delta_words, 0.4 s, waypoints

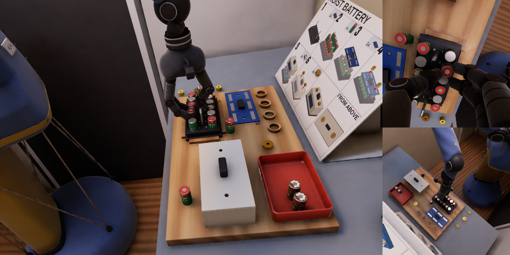R -63 418 585, 0 100 0, -98 0 -22, 13, tips 0 -18 176, 15 20 178, -15 14 177. Base. Camera 515, -9 64 76, 99 15 0

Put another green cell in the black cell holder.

R down 15 tipaway 0 close 13t500503499i500495499m500501500 B500500500
